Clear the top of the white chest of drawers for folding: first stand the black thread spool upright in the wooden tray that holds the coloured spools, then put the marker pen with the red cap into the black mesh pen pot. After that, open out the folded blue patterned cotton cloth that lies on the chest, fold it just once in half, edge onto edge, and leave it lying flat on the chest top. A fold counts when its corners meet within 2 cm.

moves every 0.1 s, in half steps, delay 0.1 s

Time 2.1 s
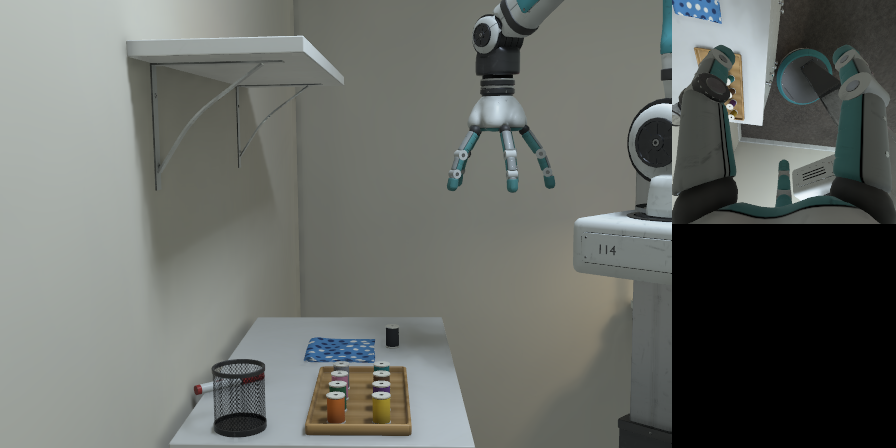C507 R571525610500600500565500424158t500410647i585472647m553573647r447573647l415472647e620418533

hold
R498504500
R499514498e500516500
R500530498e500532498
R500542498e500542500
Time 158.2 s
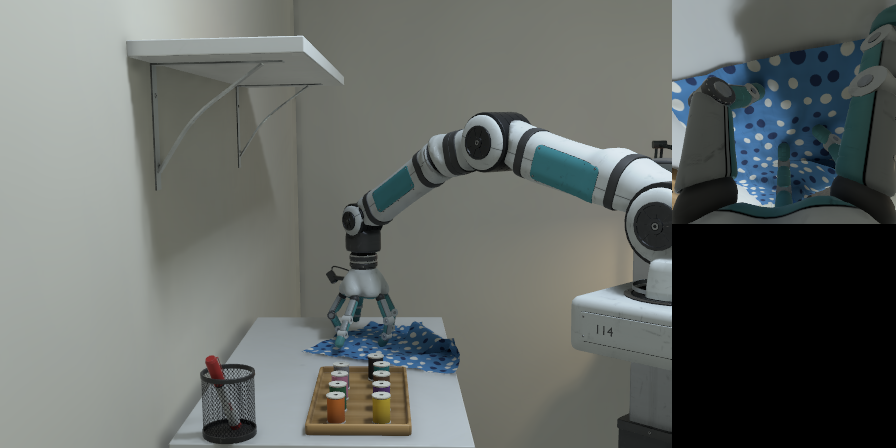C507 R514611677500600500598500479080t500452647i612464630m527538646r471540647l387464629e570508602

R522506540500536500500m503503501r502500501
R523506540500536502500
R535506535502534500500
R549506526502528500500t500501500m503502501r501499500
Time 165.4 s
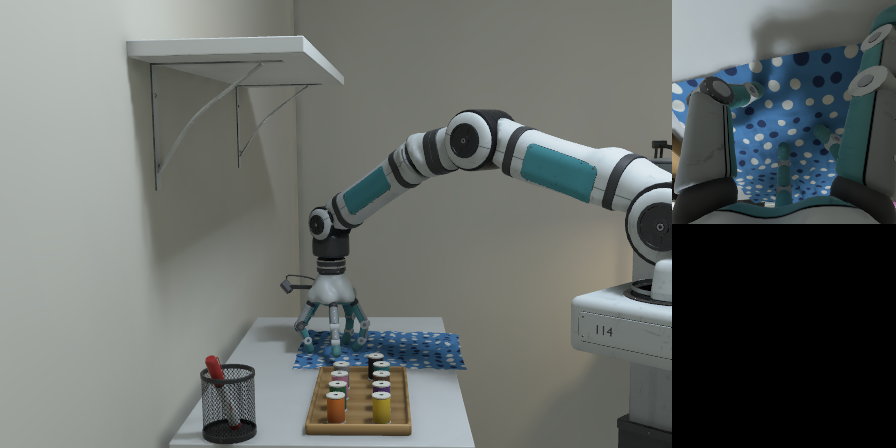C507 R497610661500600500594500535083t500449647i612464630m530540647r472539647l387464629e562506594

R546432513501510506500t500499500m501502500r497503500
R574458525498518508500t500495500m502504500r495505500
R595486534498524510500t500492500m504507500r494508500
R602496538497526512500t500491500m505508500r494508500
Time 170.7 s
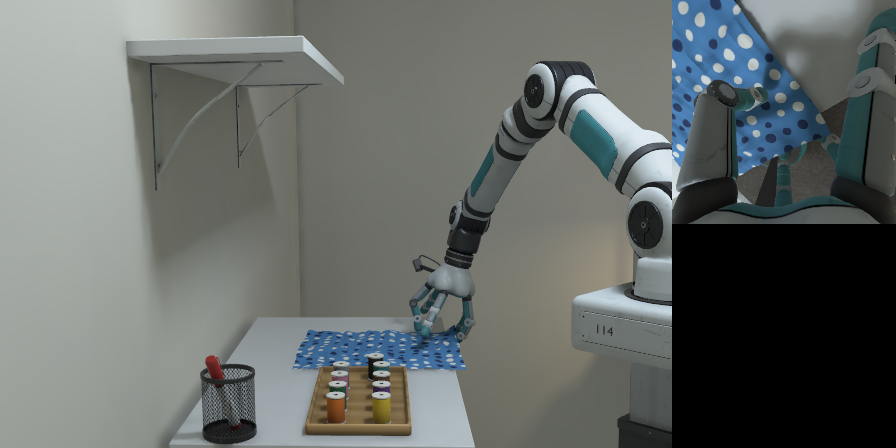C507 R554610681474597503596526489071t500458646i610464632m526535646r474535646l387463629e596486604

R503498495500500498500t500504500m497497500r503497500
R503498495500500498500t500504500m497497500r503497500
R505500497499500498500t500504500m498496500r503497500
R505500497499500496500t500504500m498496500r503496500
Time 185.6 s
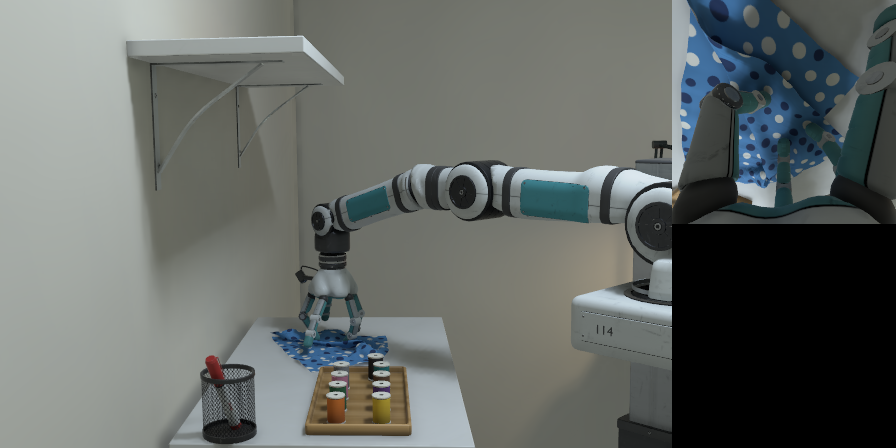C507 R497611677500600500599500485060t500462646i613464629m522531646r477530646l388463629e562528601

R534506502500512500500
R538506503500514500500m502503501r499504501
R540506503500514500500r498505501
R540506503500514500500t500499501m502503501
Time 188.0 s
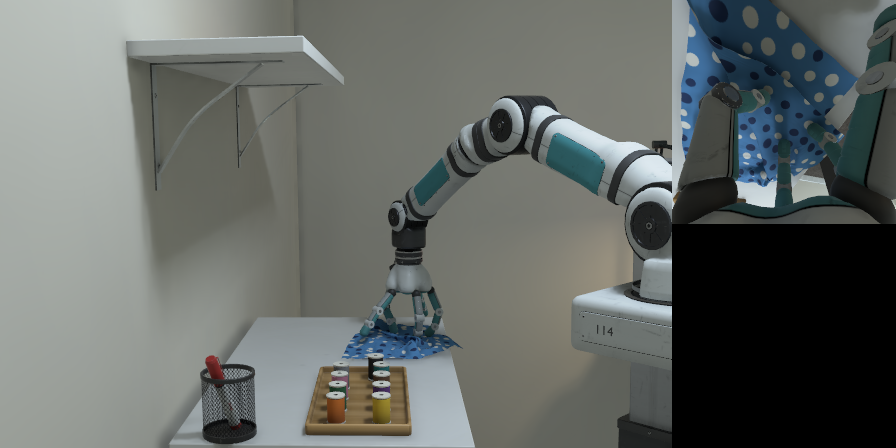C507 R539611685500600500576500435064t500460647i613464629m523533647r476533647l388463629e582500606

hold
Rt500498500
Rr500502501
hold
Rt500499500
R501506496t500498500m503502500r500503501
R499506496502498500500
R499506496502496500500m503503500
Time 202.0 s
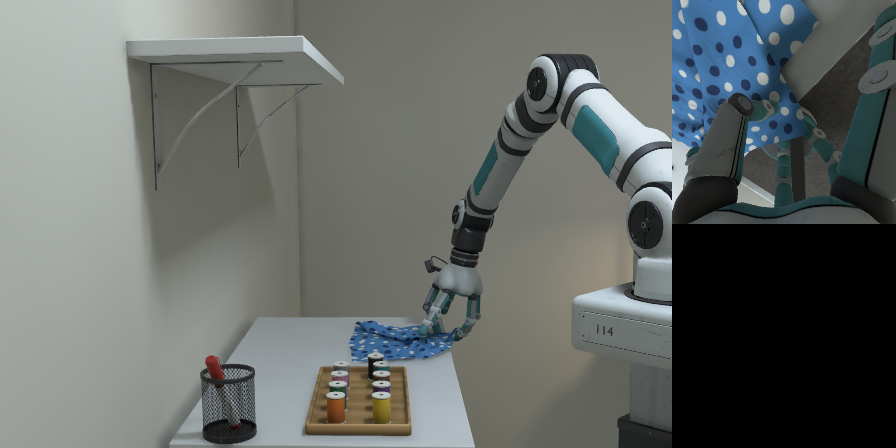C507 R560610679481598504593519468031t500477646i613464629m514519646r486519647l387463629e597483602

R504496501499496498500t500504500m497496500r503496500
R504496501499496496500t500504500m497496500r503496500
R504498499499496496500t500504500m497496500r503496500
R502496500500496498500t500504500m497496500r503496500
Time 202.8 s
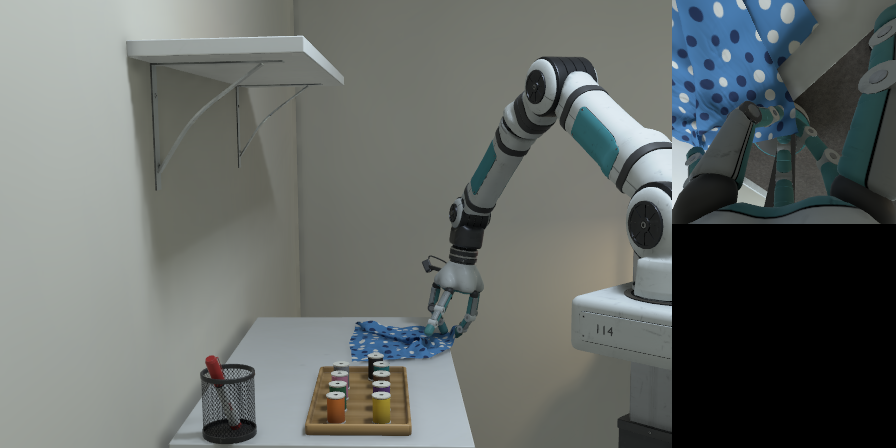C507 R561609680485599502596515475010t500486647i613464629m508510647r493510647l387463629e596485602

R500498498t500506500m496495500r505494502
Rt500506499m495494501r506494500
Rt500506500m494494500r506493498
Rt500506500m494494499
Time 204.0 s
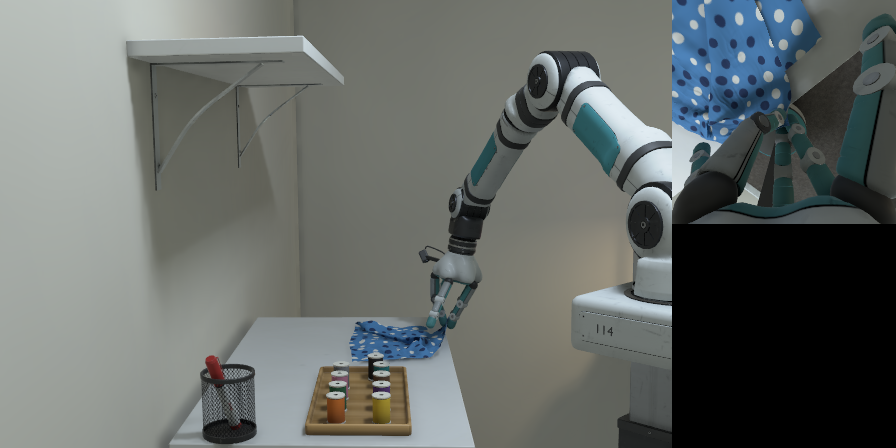C507 R559603680483598502597517483000t500491649i606465634m505504650r495505651l394466635e597482600

R456442488502468492500i494502504l506502504
R451448482500468490500i494502504l506502504
R446456477501468488500i493502504l507502504
R445464473503466488500i493502504l507502504
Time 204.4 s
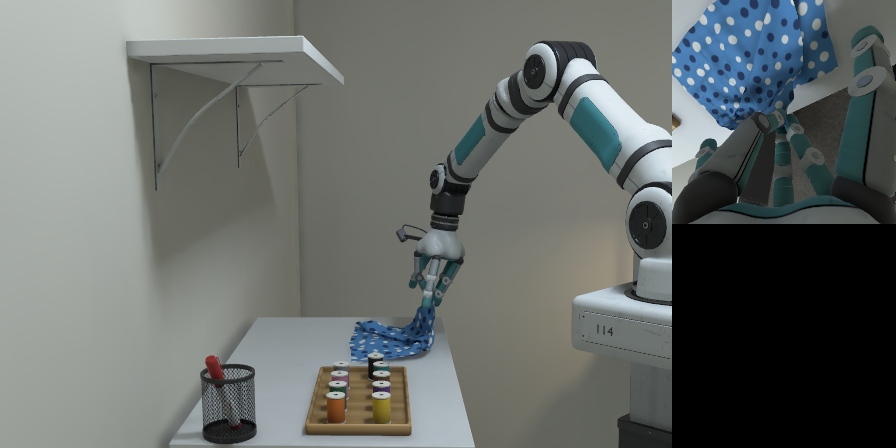C507 R551592679485599500599515503000t500491649i600467639m505504650r495505650l400468639e593479596

R445470471503466488500i493502504l506502503
R446478467502466490500i494502503l506502503
R445482465502466490500
R445488463502466492500
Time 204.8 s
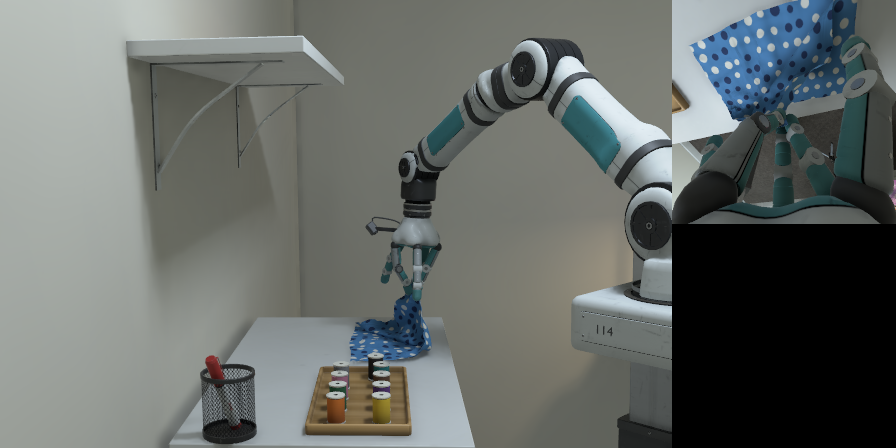C507 R538584672495600499595505531000t500491649i592470644m506504650r495505650l408470644e587478592

R447494463501466494500
R451502462501464496500
R452508460502464499500
R454512460500466500500
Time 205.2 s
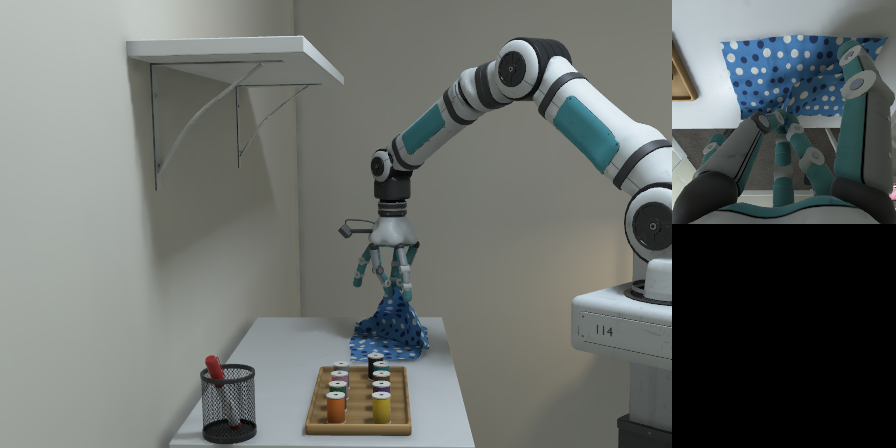C507 R527583665500600500584500555000t500491649i590471645m506503650r495505650l411471645e581478589

R457514463500466502500
R466512469500472502500
R475508476500480500500
R487504487500490500500
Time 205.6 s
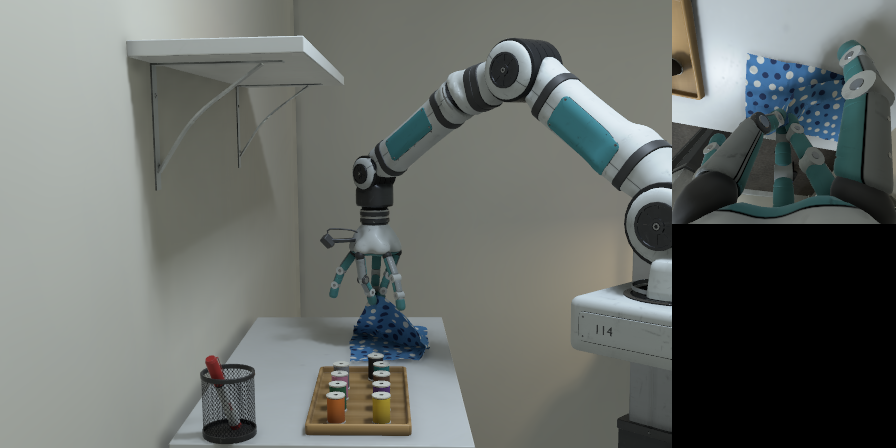C507 R518586657500600500568500573000t500491649i590471645m506503650r495505650l411471645e577479586

hold
R500498498
hold
R501500496500498500500
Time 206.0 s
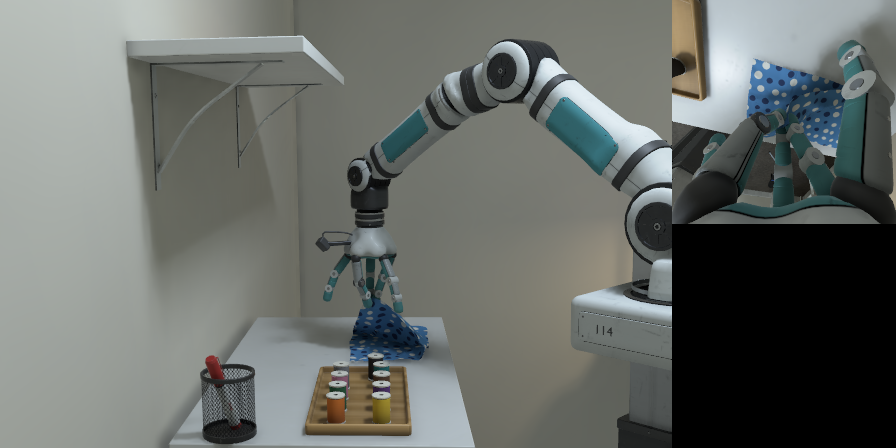C507 R516587656500600500565500576000t500491649i590471645m506503650r495505650l411471645e576479586

R495514486500490500500
R489528477500480500500
R483540469500474500500
R481546467500470500500
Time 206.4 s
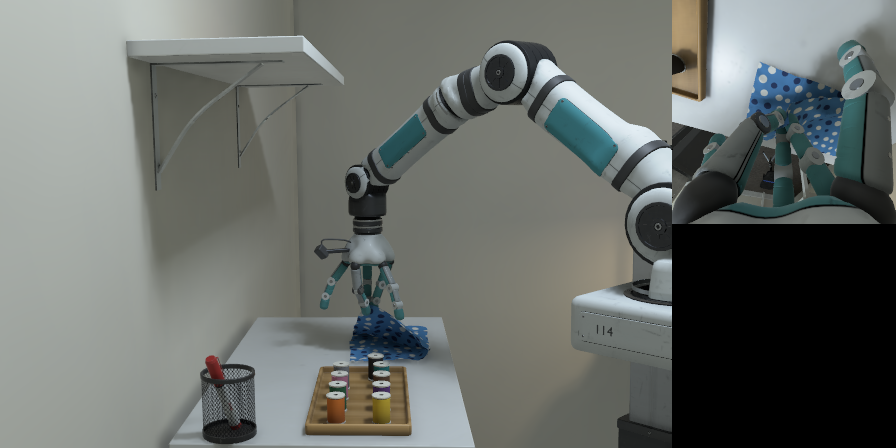C507 R515591653500600500557500582000t500491649i590471645m506503650r495505650l411471645e574480586

R483546467500472500500
R484544470500476500500
R487540474502478500500
R489538477502480500500
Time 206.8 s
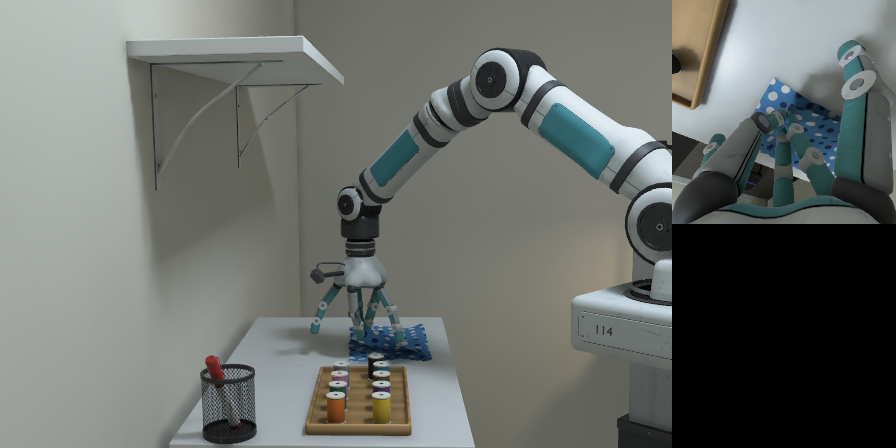C507 R511601647500600500540500592000t500491649i590471645m506503650r495505650l411471645e571482585

R490536479500482500500
R492530482500486500500
R496516491500492502500
hold
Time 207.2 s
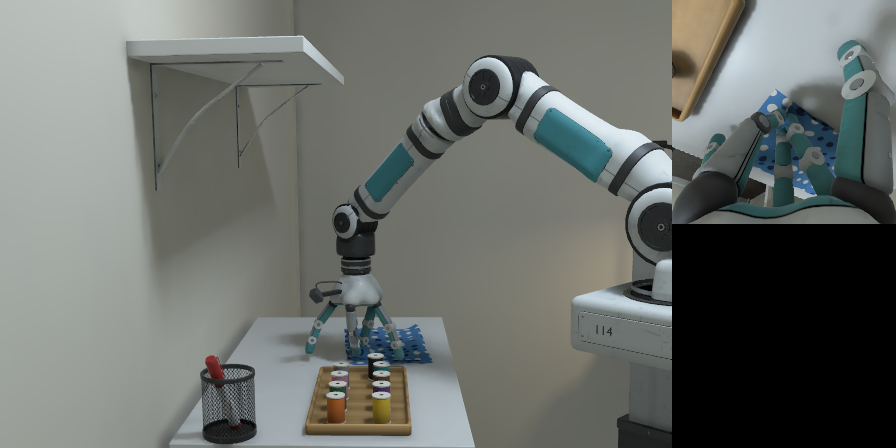C507 R509609643500600500529499596000t500491649i590471645m506503650r495505650l411471645e568485585

R502498499
hold
Rt500518489
Rt500514491i506498497m490491493r509489492l494498497
R500498498t500504495i513496492m496500496r503498496l487496492
Rt500498497i518494489m500504497r499503496l482494489
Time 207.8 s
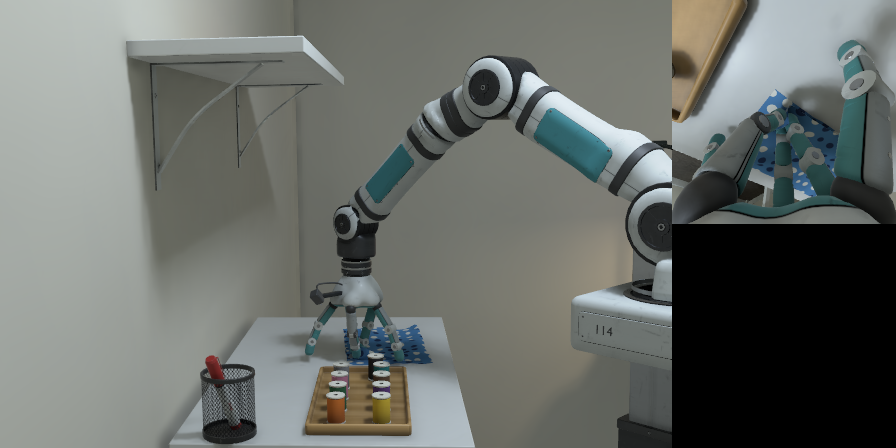C507 R509609643500600500528500596000t500491649i590471644m506503650r495505651l410471645e568485585

Rt500497498m502509498r496507498l484495489
Ri510497492m504511499r496507498l487496490
Ri507498494m501506497r499503498
Rm500500499r501500499
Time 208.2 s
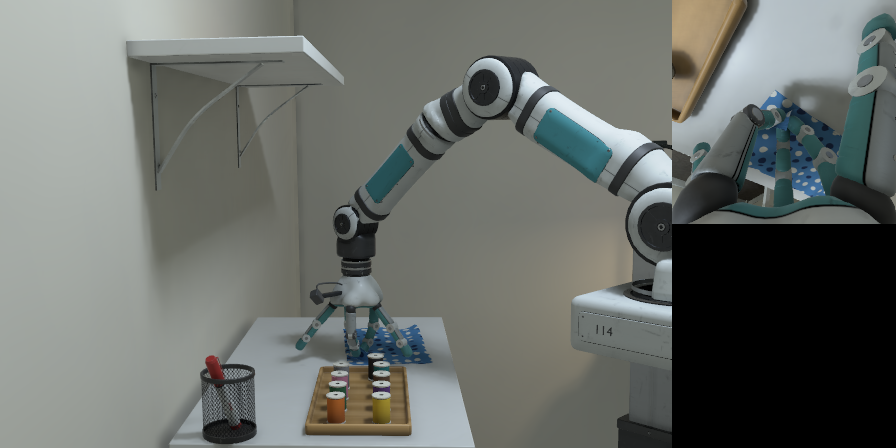C507 R509609643500600500528500596008t500489646i608465634m507509648r492510648l392465633e568485585

Rt500498500m500499499r500500499
R499498494t500497500r499501500
R498498491m501501500
R495498486t500496500m502503500r498504500
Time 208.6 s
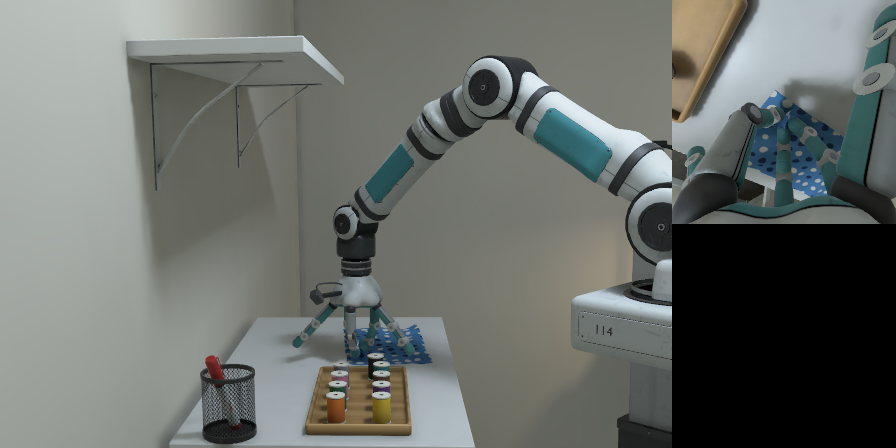C507 R509609642500600500528500596011t500487646i613463629m508511647r492511646l388464630e568485585

R491500484t500498500m501502500r499502500
R490500481t500496500m503504500r498504500
R492498480m502503500
R492496482
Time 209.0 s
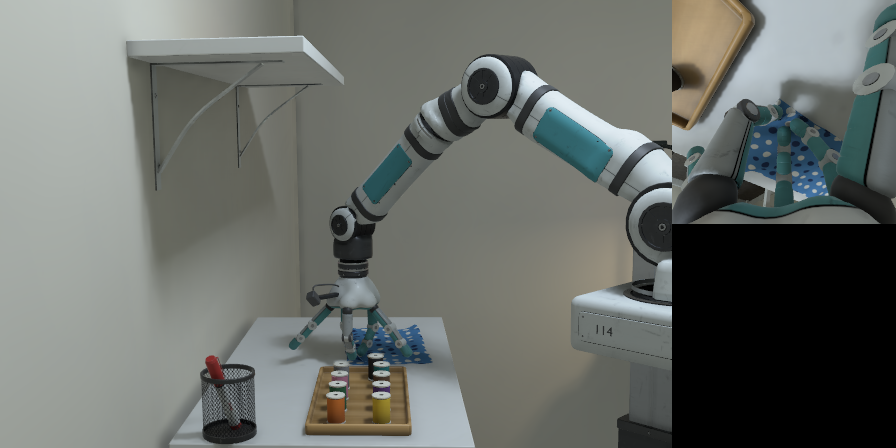C507 R507609640500600500528500596016t500484646i613463629m509513646r491513646l388463630e567485584

R492496482
R493496486
R496492489t500498500m501502500r498502500
R500480492t500496500m502503500r497503500
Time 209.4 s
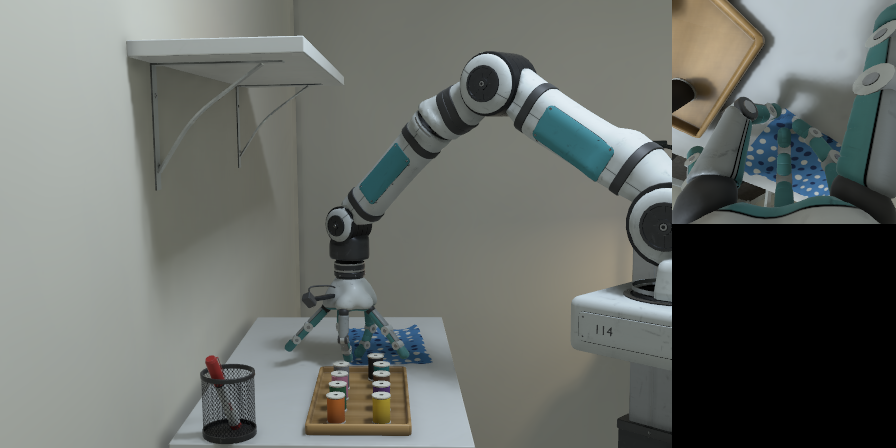C507 R505609636500600500528500596022t500481646i613463629m511515646r489515646l388463630e566484582

R501464494
R503446495500502500500
R506434493500504500500t500498500m501502500r499502500
R508426492500508500500t500495500m503504500r497504500
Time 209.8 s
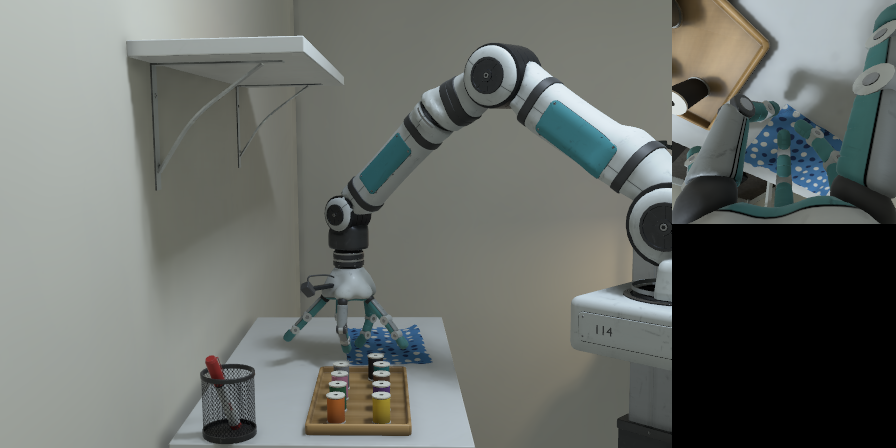C507 R505602635500600500529500596029t500477646i613463629m513518646r487518646l388463630e568480580

R512424491500512500500t500492500m505506500r495506500
R512428491500514500500t500491500m506508500r495508500
R512434493500512498500
R510448494500510498500
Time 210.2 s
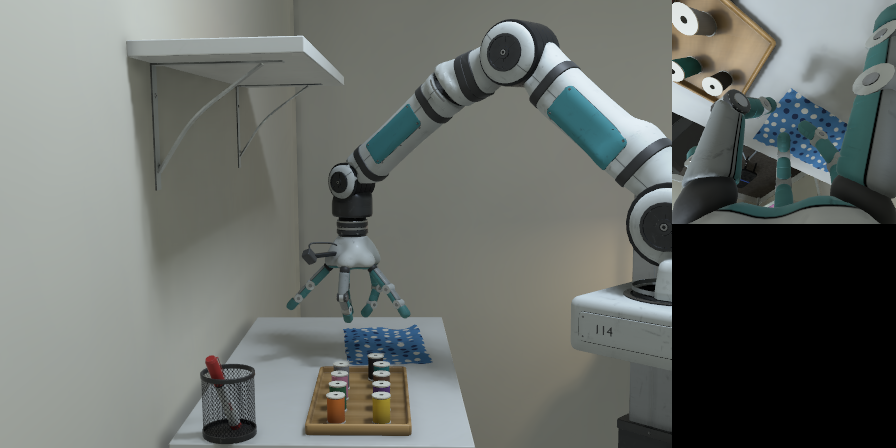C507 R507588633500600500535500594039t500472646i613463629m516522646r484522646l388463630e573472575

R507464496500508500500
R505480497
hold
hold
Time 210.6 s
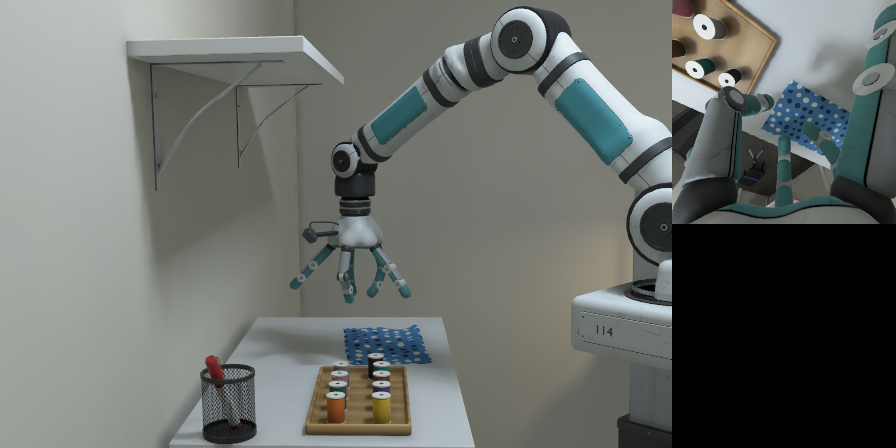C507 R509578633500600501541500591050t500467646i613463629m520527646r481527646l388463630e576468572

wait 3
R502500499
hold
hold
R502498499
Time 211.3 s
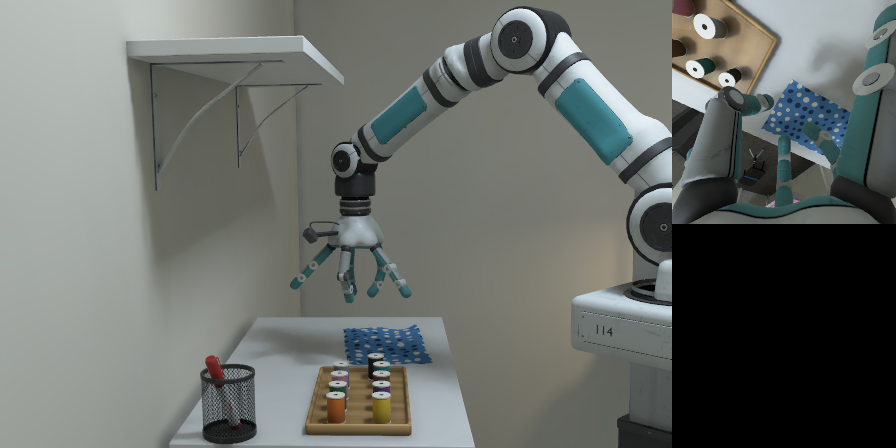C507 R509578633500600500541500591050t500467646i613463629m520527646r481527646l388463630e576468572

hold
R505496497t500498500m501502500r498502500
R518492486500504500500t500494500m503504500r496504500
R535484473500508500500t500491500m505507500r494507500
R554474461500514500500t500489500m506509500r493509500
R569468450500518500500t500489500m507510500r493510500
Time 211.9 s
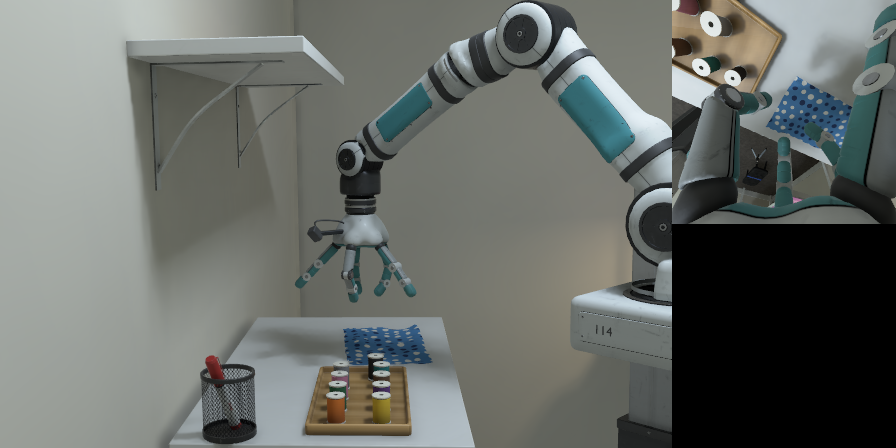C507 R512577630500600500544500590059t500462646i613463629m522530646r478530646l388463630e579465570

R577466444500518500500t500491500m506508500r494508500
R579466442498518500500
R579466442498520500500
R579466442500520500500
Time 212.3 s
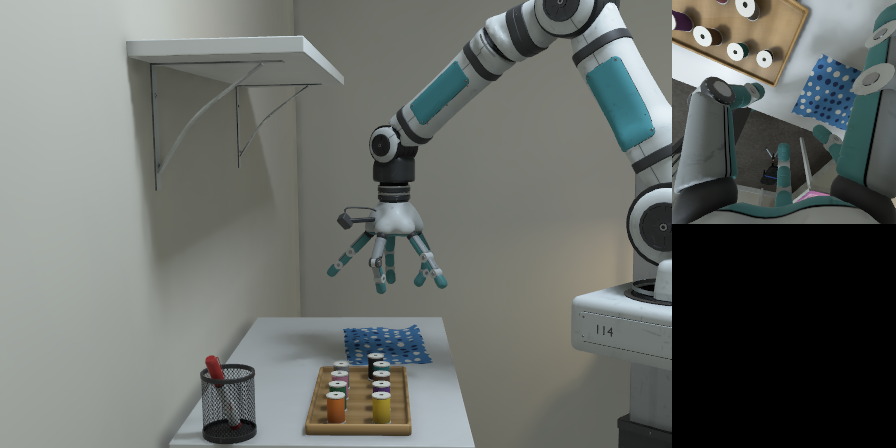C507 R528570619500600500555500583082t500451646i613463629m529540646r471540646l388463630e592455559

R577468444500520498500
R570470448499518498500
R555476459499514498500
R537484472498508500500
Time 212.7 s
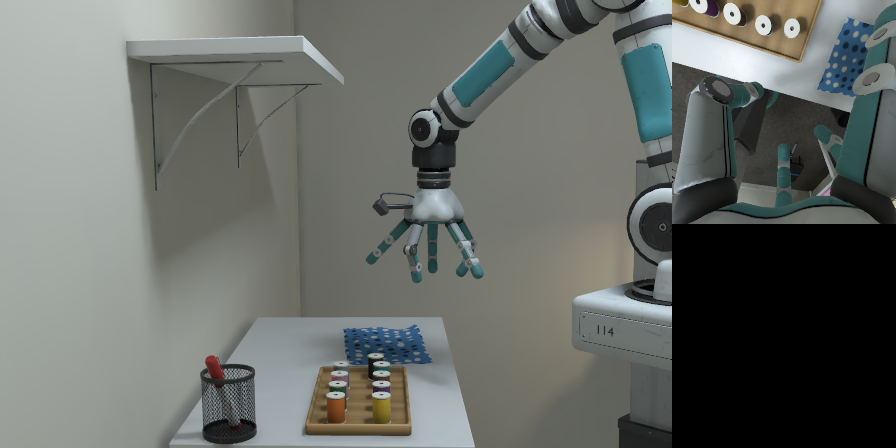C507 R544564608500600501567500574084t500450646i613463629m529541646r470541646l388463630e607449547

R520492486498504500500
hold
hold
hold
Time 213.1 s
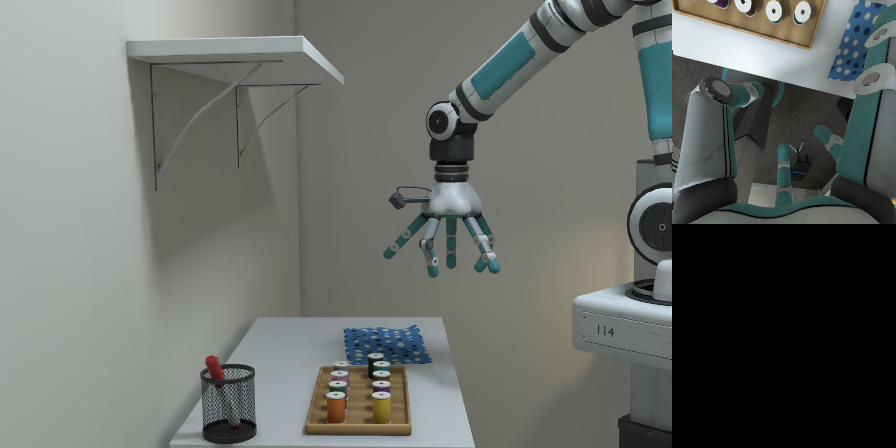C507 R550562604500600500570500571084t500450646i613463629m529541646r470541646l388463630e611448542

hold
hold
R498498500
hold
hold
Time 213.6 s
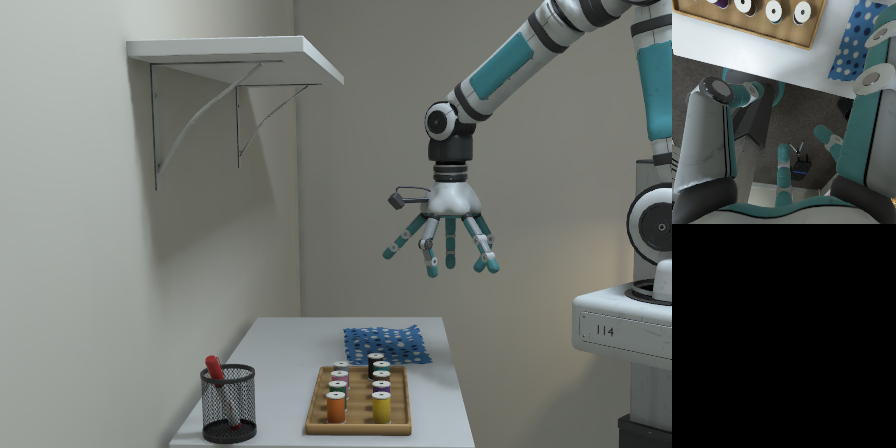C507 R549562604500600500570500572084t500450646i613463629m529541646r470541646l388463630e611448542

hold
hold
hold
hold
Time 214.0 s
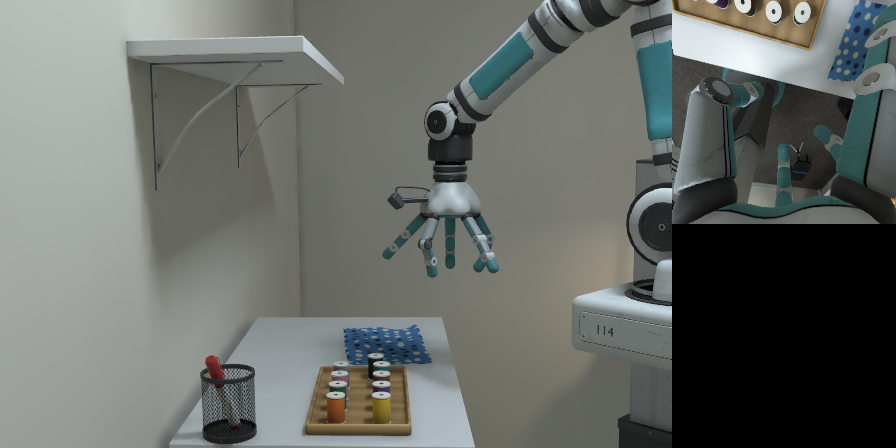C507 R549562605500600500570500572084t500450646i613463629m529541646r470541646l388463630e611448542

hold
hold
hold
hold
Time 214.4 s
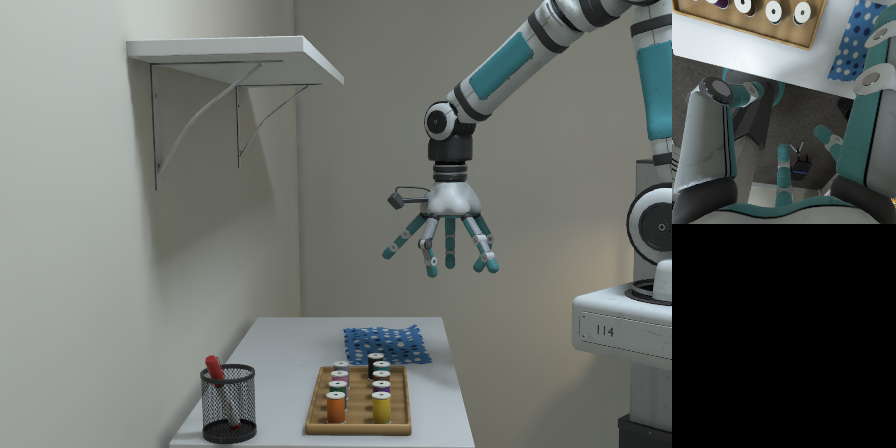C507 R549562605500600500570500572084t500450646i613463629m529541646r470541646l388463630e611448542

done
